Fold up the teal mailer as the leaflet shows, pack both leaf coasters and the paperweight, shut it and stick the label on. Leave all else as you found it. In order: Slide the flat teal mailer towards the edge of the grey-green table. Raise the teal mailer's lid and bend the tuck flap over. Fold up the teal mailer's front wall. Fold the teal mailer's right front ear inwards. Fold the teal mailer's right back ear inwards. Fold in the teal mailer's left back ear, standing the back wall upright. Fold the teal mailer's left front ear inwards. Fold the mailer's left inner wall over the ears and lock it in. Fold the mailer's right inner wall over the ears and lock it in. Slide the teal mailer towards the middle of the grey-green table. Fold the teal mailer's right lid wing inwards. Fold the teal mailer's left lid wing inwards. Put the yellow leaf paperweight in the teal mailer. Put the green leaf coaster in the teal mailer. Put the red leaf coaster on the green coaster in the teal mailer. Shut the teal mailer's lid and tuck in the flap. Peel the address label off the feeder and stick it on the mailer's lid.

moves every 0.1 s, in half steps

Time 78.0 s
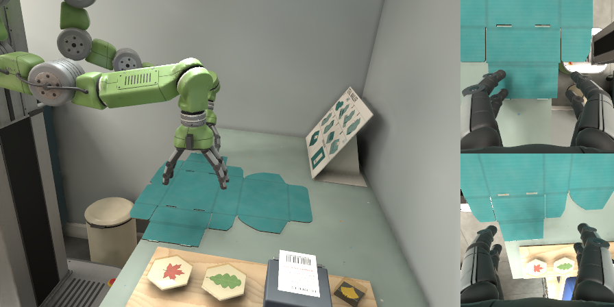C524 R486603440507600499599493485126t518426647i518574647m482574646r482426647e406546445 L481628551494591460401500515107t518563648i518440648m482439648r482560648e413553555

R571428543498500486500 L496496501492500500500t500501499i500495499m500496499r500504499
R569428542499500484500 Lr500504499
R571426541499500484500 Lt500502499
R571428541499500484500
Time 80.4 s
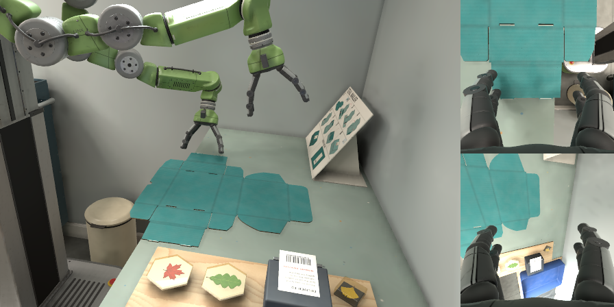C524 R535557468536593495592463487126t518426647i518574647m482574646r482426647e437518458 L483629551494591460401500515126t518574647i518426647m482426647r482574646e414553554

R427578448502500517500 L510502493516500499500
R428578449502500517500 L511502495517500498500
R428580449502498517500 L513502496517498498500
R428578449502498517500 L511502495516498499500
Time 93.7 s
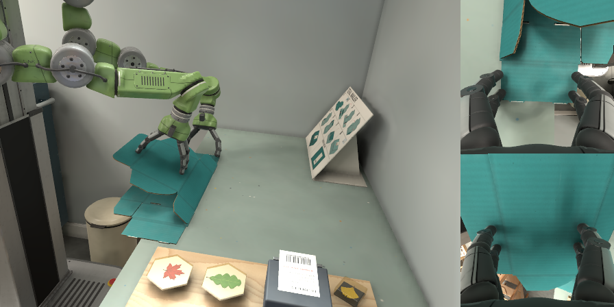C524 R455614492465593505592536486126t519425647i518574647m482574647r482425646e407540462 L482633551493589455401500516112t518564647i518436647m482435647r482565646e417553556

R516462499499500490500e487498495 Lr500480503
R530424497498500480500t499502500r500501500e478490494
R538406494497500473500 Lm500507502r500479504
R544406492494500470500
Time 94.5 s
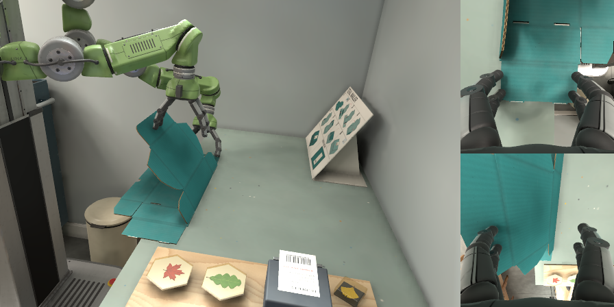C524 R470585488497600501599503485126t518427647i518575647m482574647r482427647e402536460 L482633551493589455401500516112t518564647i518436647m482435646r482565646e417552556

R570434467495500474500t501499500 Lr500478503
R573440464495500474500
R578448460495500474500 Lr500477503
R582454459495500477500 Lm500509502
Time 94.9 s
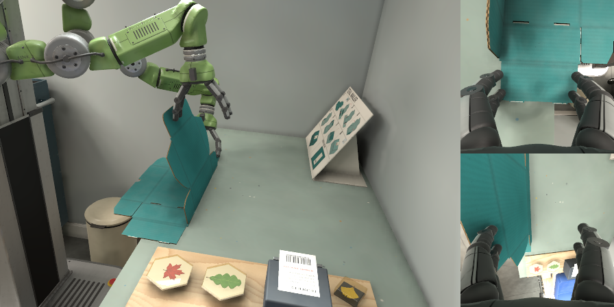C524 R486572480516599498598484485126t519427647i518575647m482574647r482426647e407534459 L482633551493589455401500516112t518564647i518436647m482435646r482565646e417552556

R585464456496500479500
R588474453496500481500
R589488452496500484500 Lr500477503
R592496452498500486500 Lm500510502r500476503
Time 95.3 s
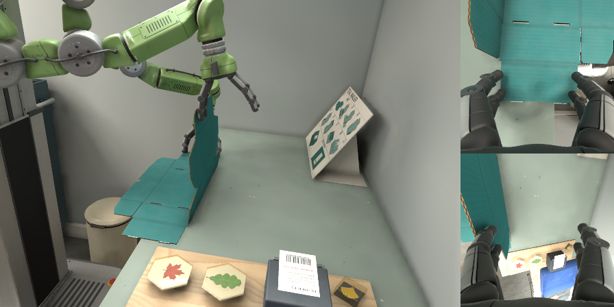C524 R506564469529595495594470486126t519426647i518575647m482574647r482426647e417532457 L482633551493589455401500516112t518564647i518436647m482435646r482565646e417552556

R594506454499500487500
R586512458499500490500
R555510474
hold
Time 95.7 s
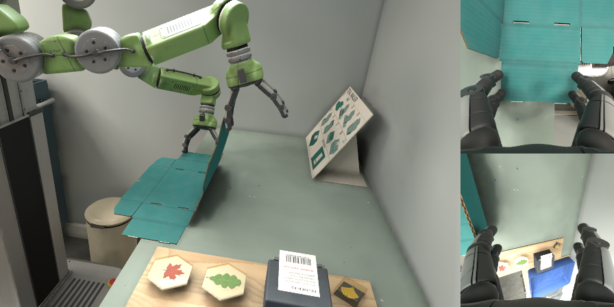C524 R523566460535594494593465486126t519426647i518575647m482574647r482426647e428529455 L482633551493589455401500515112t518564647i518436647m482436646r482565646e417552556

R501502501 Lr500475504
Lm500510503r500474504
R499502496501500499500t500502500i500497500m500497500r500503500 L494514497497502500500t500498500i500503500m500509502r500483503
R486508458508500500500t500508500i500491500m500492500r500509500 L493488493500508497500t500492500i500509500m500511501r500487501
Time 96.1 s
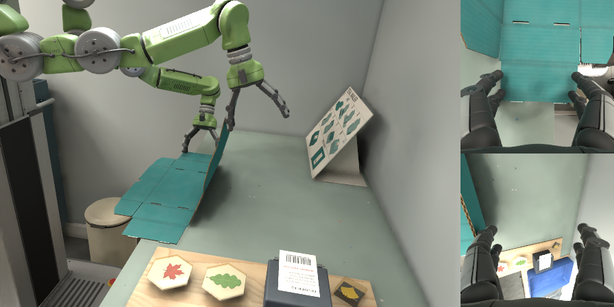C524 R523566460536593495592464486126t519427647i518574647m482574647r482427647e427529454 L482633551493589455401500516111t518564647i518436647m482435646r482565646e417552556

R470512416517502501500t500511500i500488500m500489500r500512500 L493460487503518494500t500489500i500512500m500513500r500487500
R454516392524502499500t500510499i500489499m500490499r500511499 L494456479506528492500t500491500i500505500m500510499r500498499
R440518392527502502500t500508499i500490499m500490499r500511499 L491472473509534492500t500494500i500505500m500503499r500498499
R425528408530500505500t500506500i500489500m500489500r500512500 L490490469512536492500t500504500i500506500m500504500r500495500
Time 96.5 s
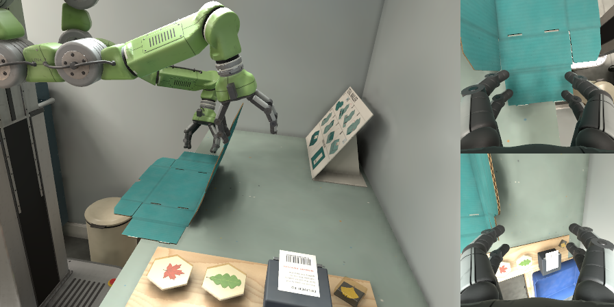C524 R515569441535593508592467480102t519440647i518559647m482559647r482442646e419535442 L481627548489591460406503533089t518552647i518446647m482449646r482552647e415550553

R415536426531498510500t500505500i500488500m500488500r500513500e452528449 L492496471513536491500t500494501i500521500m500517500r500480499e503500489
R407546445534496512500t500506500i500488500m500488500r500513500 L495498474512538492500t500499500i500501500m500501500r500499500
R405548457533496515500t500507500i500488500m500488500r500513500 L495498474512538492500t500497499m500496500r500505500
R401552464532496514500t500508500i500488500m500488500r500512500e474504481 L494498473512536492500t500501499e491516478
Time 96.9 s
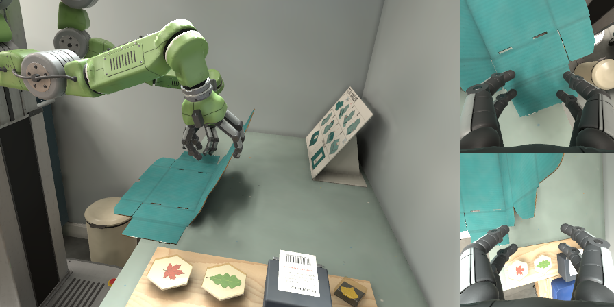C524 R496577429529591530594478475080t519448647i518544647m482544647r482458646e407540433 L479626542485595472418504558081t518550647i518454647m482453647r482546647e413550549

R399554468532494508500t500509500i500488500m500488500r500512500 L491498473514536492500
R396558477533490500500t500509500i500488500m500488500r500510500 L491498473514536492500
R399560485530486491500t500509500i500495500m500495500r500505500 L494498470512536492500r500501500
R407562497525484482500t500511500i500495500m500495500r500504500 L494500464509536492500
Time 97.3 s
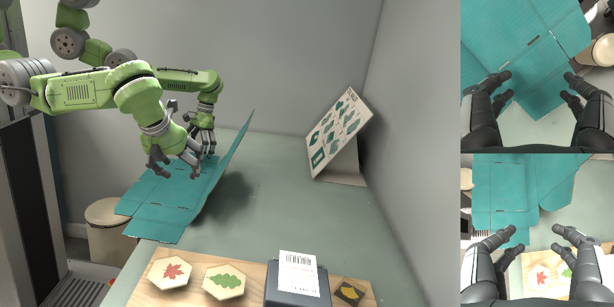C524 R476588424526582551596483477056t519459647i518531647m482532647r482470646e393545431 L478626537486598486437502577084t518551646i518450647m482450647r482550647e411553545

R413562507522482477500t500512500m500496500r500502500 L496502460507536490500
R420562514521482472500t500503499i500494499m500493499r500506499 L497502456503538489500
R423560514518482469500t500510497i500481495m500481495r500518495 L499504452503538489500
R424558516518482469500t500501500i500499500m500499500r500501500 L499504449503538489500
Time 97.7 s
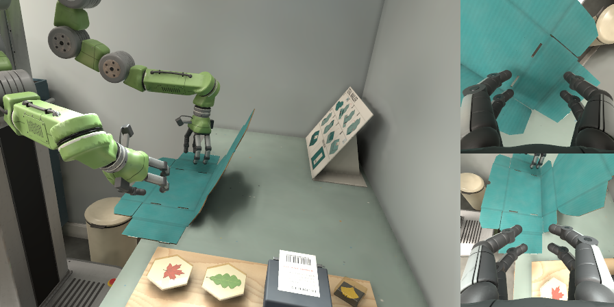C524 R459601427534567566593467486037t519470646i518523645m482523645r482478645e379554436 L478627527490599493460502592084t518551646i518450647m482450647r482550647e408555541

R424558516518482469500t500509499i500492498m500492498r500507498 L500504448502536487500
R427556516518484467500t500499501i500509502m500509502r500490502 L499504449500538489500
R431554517518484467500t500499501r500492502 L499504449502538490500
R436552522515484467500r500492502 L499502449502538490500
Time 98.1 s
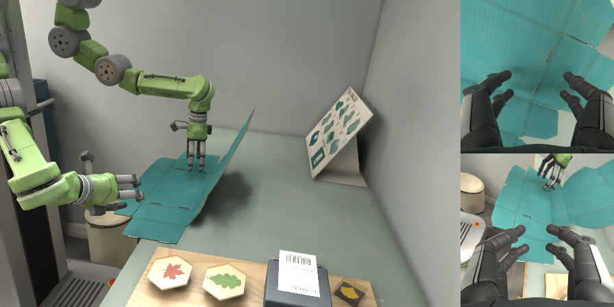C524 R444612430540549578584447491035t519473646i518525646m482524646r482475646e372559439 L478627517497600497487503599084t518551646i518450647m482450647r482550647e406557538

R440550526514486465500 L499504449502536487500
R445548529514488465500 L499504449502536487500
R448546529514488465500 L497504453502536490500
R449544531512488466500 L500502470500522494500
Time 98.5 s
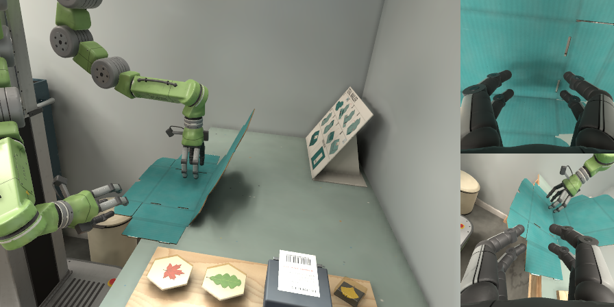C524 R432622436542530586568428491039t519472647i518528646m482527646r482472646e371564439 L478628506504600499514501599084t518551646i518450647m482450647r482550647e405559535

R451544529511490465500 L499500490
R449544531513490464500 L497500500499502499500
R454542530512490466500
R471526519506492480500 L499498501
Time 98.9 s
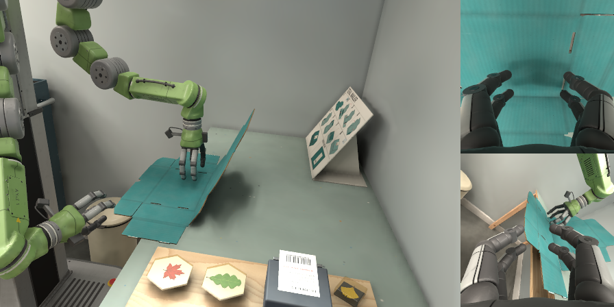C524 R423629442542512590551415488040t519472647i518528646m482527646r482472646e372569434 L479629504505600498518501598084t518551646i518450647m482450647r482550647e404559535

R488508508
hold
hold
R499500501500500500500
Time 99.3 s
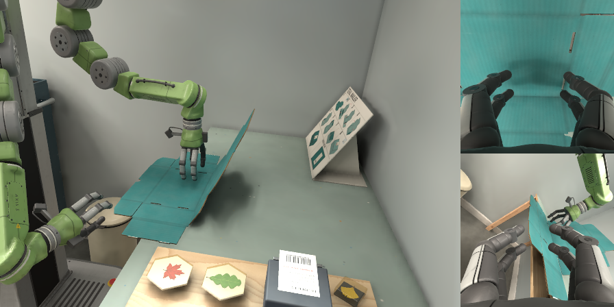C524 R421632443540509591546412488040t519472647i518528646m482527646r482472646e373570434 L479628504505600498518501598084t518551646i518450647m482450647r482550647e404559535

hold
L500500503
hold
hold
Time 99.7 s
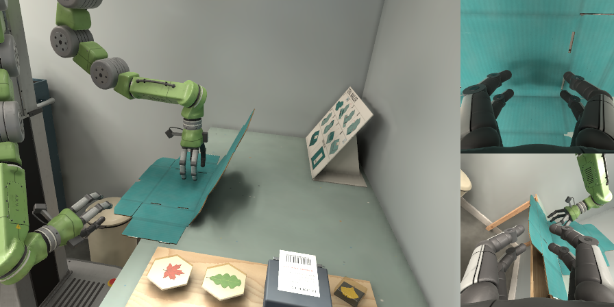C524 R421632443540508591546412488040t519472647i518528646m482527646r482472646e373570433 L479629505505600498518501598084t518551646i518450647m482450647r482550647e404559535

hold
R508500526e500498514 L503518500501500504500e516488493
R520504550e498496513 L507536499501500507500e529492490
R525506562 L507534499
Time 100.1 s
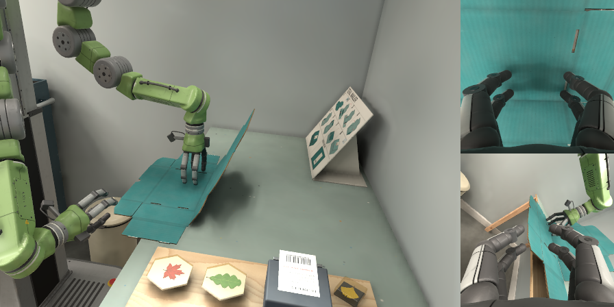C524 R424632450540508591546412488040t519472647i518528646m482527646r482472646e373569435 L480633504501600499518501598084t518551646i518450647m482450647r482550647e408558534

R525506559 L503522500500500503500
R523504560 L500512500
R523504560 L496514501
R525504559 L496520501500500503500
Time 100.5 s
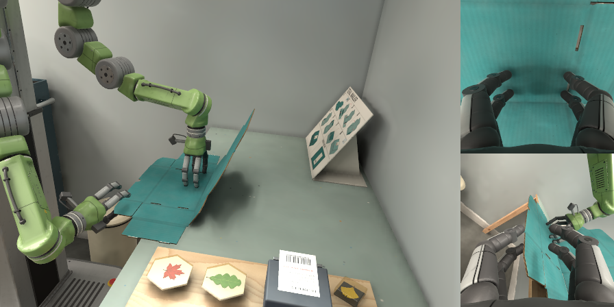C524 R429633462540508591546412488040t519472647i518528646m482527646r482472646e370570442 L480635504501600499518501598084t518551646i518450646m482450647r482551646e409558533

R525502556 L497526503
R517490536501500513500 Li500499501m500499500
R509476513502500526500 Li500498501
R511470500503500533500
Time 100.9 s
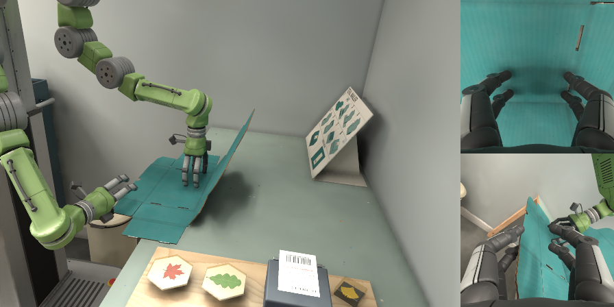C524 R432630468538512592556418488040t519472647i518528646m482527646r482470647e367569446 L481635504501600499518501598084t518550646i518450646m482450646r482551646e410558533

R514472500504498537500
R517472501504498540500r500503500
R518472499504500540500 Lr500499502
R521474499504502540500r500507499 Lm500499501
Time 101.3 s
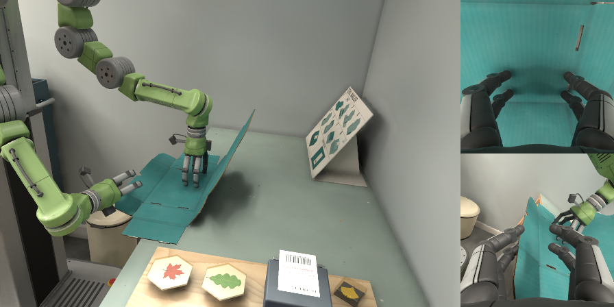C524 R434626468534519592574434486040t519472647i518528646m482527646r482466648e366565447 L481635504501600499518501598084t518550646i518450646m482450646r482551646e410558533

R524476499503502538500r500509498 Li500497502
R528478498503502538500r500510498 Lr500498502
R531478498503502538500r500511498 Lm500498500
R533482500501502540500r500511498
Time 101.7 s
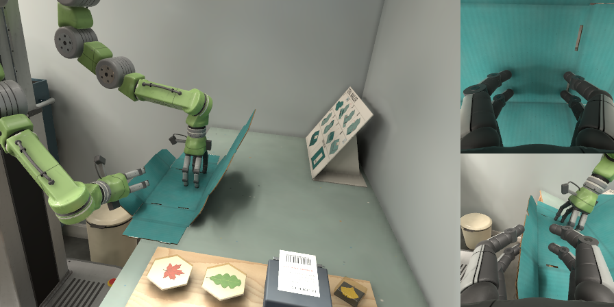C524 R439621468528527592591461484040t519472647i518528646m482527646r482469647e368562445 L481635504501600499517501598085t518551646i518450647m482449647r482551646e410558533

R535484500501502540500r500511498
R538486500500504541500r500510498 Lm500501500
R544488500499504540500r500510498 Lm500501500
R547492500497506535500 Li500496501
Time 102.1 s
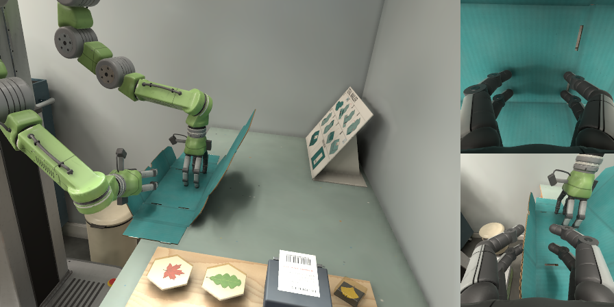C524 R445619467522534592597486482040t519472647i518528646m482527646r482471646e374559442 L481635504501600499517501599084t518551646i518450647m482449647r482551647e411558533

R551496499496508531500
R558506501491506520500r500509499 Li500496500
R564516501487502509500
R559530499486500505500 Li500496500
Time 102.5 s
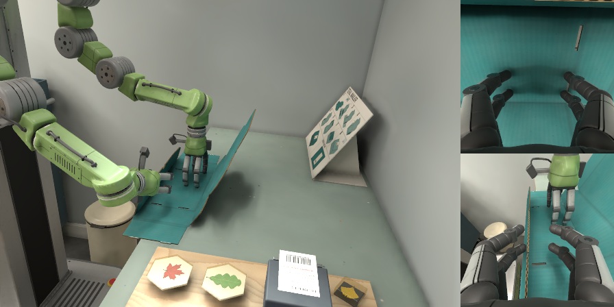C524 R455620467519542589598500480040t519472647i518528646m482527646r482473646e382558439 L481635504501600499517500599085t518551646i518450647m482449647r482550647e411558533

R544536497489500502500
R494508500500500497500r500506499
R445478497510500493500r500503499
R423490476507494490500r500501500 Li500496501
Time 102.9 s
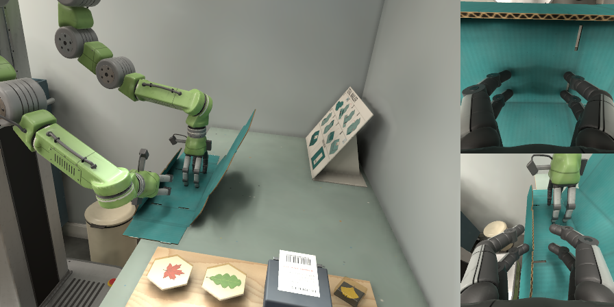C524 R453620466519541589598499480040t519472647i518528646m482527646r482478646e382559439 L481635504501600500517500599085t518551646i518450646m482449647r482550647e410558533

R428522449499484484500r500499500 Lm500501500
R440544430492480483500
R449546419488480484500r500497500
R455532411488482487500r500496501 Lr500500501
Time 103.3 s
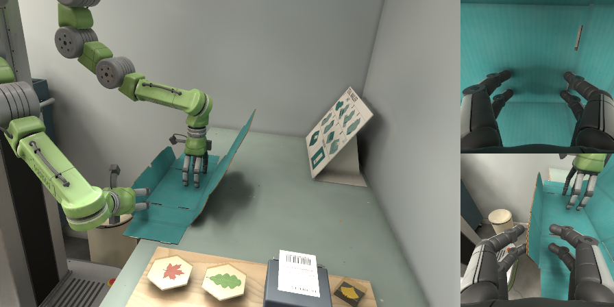C524 R440628451512545589599486493040t519472647i518528646m482527646r482476646e380560436 L481635504501600500517500599085t518551646i518450646m482450647r482550647e410558533

R458516408490486490500r500496501
R452506425490486493500
R444502451490480495500r500498500
R437500485492476497500
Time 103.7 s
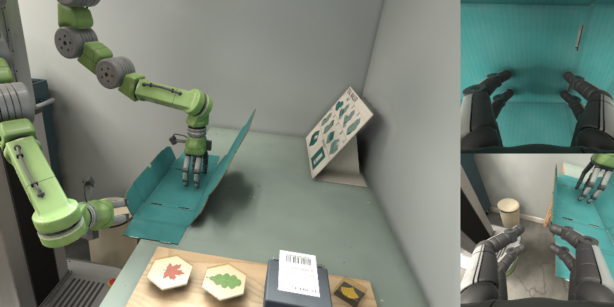C524 R431629438507549587598481503040t519472647i518528646m482527646r482473647e382559431 L481635504501600499517500598085t518551646i518450647m482450647r482551646e411558533

R439500508494474497500
R461502514496482498500
hold
Li500495500
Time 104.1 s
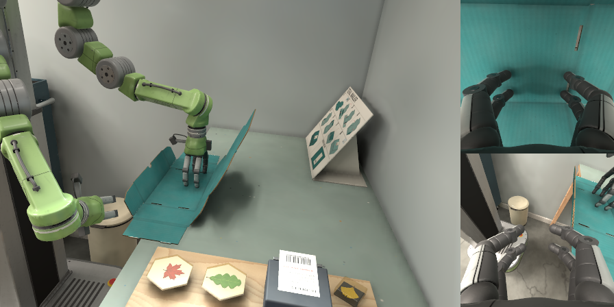C524 R422629439498552586597480515040t519472647i518528646m482527646r482472646e379558433 L481635504501600499517500599085t518551646i518450647m482450647r482550646e411558533

hold
hold
R501500501 Li500495501
R505500520t500494500i500506500m500506500r500494500
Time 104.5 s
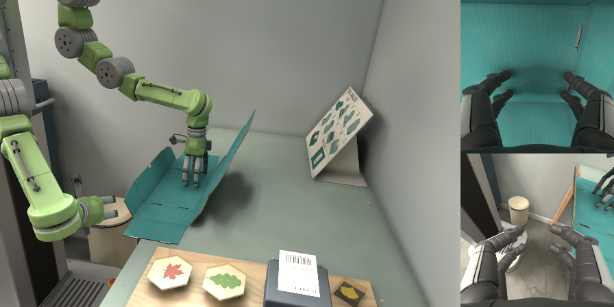C524 R422629439497551586597480515040t519472647i518528646m482527646r482472646e379558433 L481635504501600500517500599085t518551646i518450646m482450646r482551646e410558533

R511498553501500499500t500491500i500509500m500510500r500491500
R530498562506508503500
R555500541508522512500 Lm500499500
R574500521509528516500
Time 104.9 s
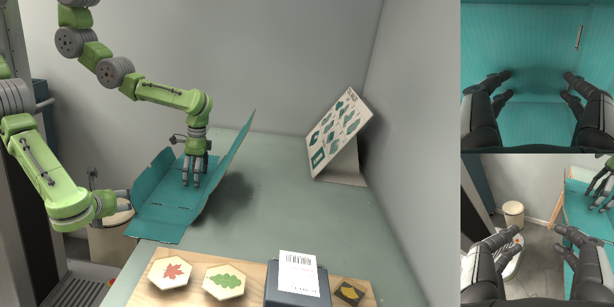C524 R430629449503548588599484505056t519463647i518535646m482536646r482464646e378558437 L481635504501600499517500598085t518551646i518450647m482450647r482550646e411558532

R580502521512526516500
R565504535508518509500
R544504552500506500500i500501501 Li500494501
R523502563496500493500
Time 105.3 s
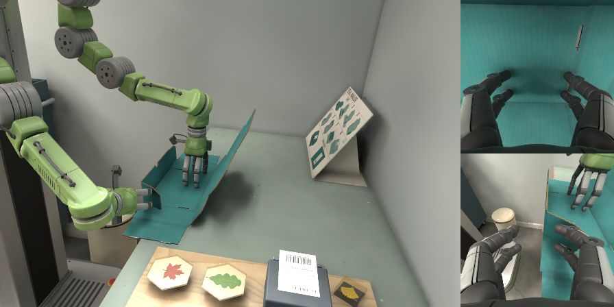C524 R441629457509545589599488496056t519463647i518535646m482537646r482463646e382560436 L481635504501600499517500598085t518551646i518450647m482449647r482551646e411558533

R511500564497498491500i500502501 Lr500499502
R506502562503498494500
R511502561506500497500i500502500 Li500494500
R508504547506502500500 Li500494500
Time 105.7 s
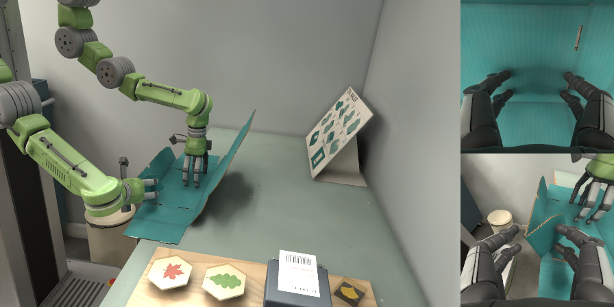C524 R443629468510544589599484497058t519463647i518538647m482537646r482463646e378561441 L481635504501600499517500598085t518551646i518449647m482449647r482550647e411558533

R506502521
R504500504 Lr500500501
Re487530507
Ri500499500
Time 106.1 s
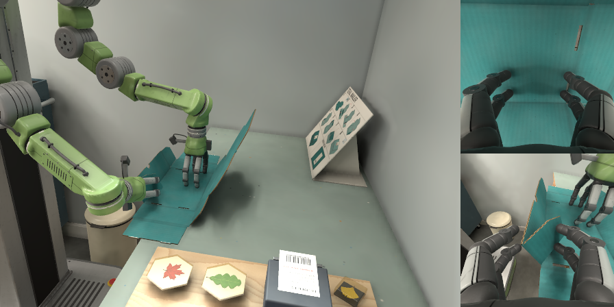C524 R443629471511543590599484496059t519463647i518538647m482537646r482463646e378561442 L481635504501600500517500598085t518551646i518450647m482449647r482550647e411558533

Re487530504
R504502502
R507502502i500499500 Lr500501501
R508504503i500499500
Ri500499500e491530505
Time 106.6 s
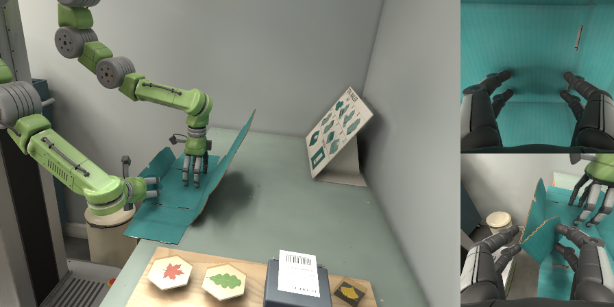C524 R444629471511542590599484496058t519463647i518538647m482537646r482463646e378561441 L481635504501600500517500598085t518551646i518450647m482449647r482550647e411558533

R504502502
Ri500499500e490524504
hold
R503502500501500501500t500504500m500496500r500504500
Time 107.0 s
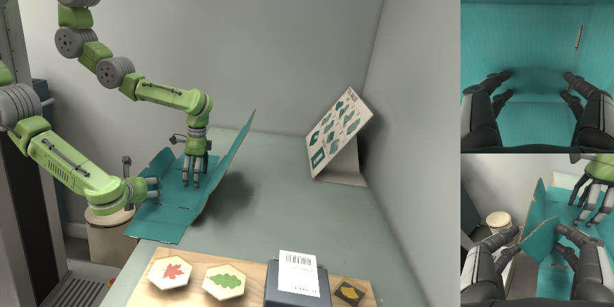C524 R444629471511542590599484496058t519463647i518537647m482537646r482463646e377563442 L481635504501600500517500598085t518551646i518450647m482449647r482550647e411558533

R506502500503500503500t500510500i500499500m500490500r500510500
R508502500504502504500t500512500i500501500m500488500r500512500
R510502502504502507500t500512500i500501500m500501500r500512500
R510502502504502507500t500512500i500501500r500512500
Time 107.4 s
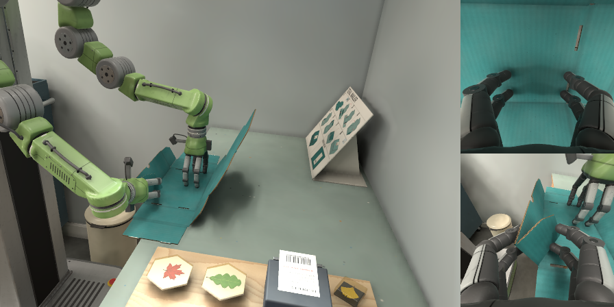C524 R445629471510540591599487495046t519475647i518537647m482530647r482475647e379563441 L481635504501600500517500598085t518551646i518450647m482449647r482550647e411558533

R510502502504504507500t500505498i500488498m500488497r500508497
R510502502505504506500t500509495i500475494m500471491r500517492 Lr500501501
R510502502505502506500i500478495m500473492r500514494 Li500493500
R511502500504502507500t500510496i500486496m500485496r500511496
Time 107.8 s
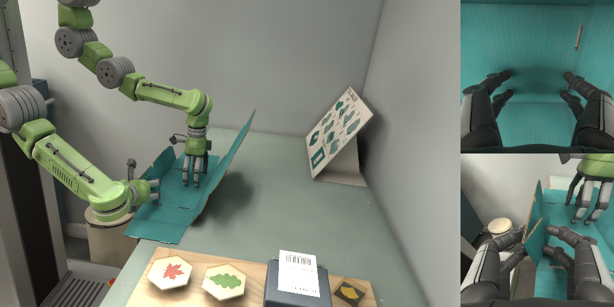C524 R446629472510538592599491492023t519483644i518521643m482516642r482488642e382563440 L481635504501600499517500598085t518551646i518450647m482449647r482550647e411558533

R511502500504504507500t500509497i500491498m500495500r500510496
R510502499t500509496i500491497m500495499r500514493
Rt500508496i500490496m500491496r500516491e499516501 Lr500502501
R506502500501500501500t500508496i500489495m500487494r500519490e494514503 Le499504501
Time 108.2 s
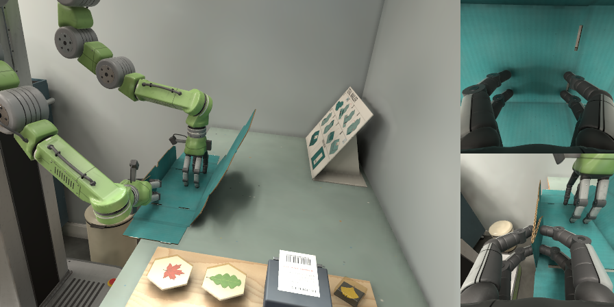C524 R447629472511536593599495490004t519491641i518511641m482509641r482491641e383564439 L481635504501600499517500599085t518551646i518449646m482449647r482550646e411558533

R506500500i500489495m500488495
Rt500507497i500489495m500489495
hold
hold
R504502499497500497500t500504498i500493497m500493497r500512494
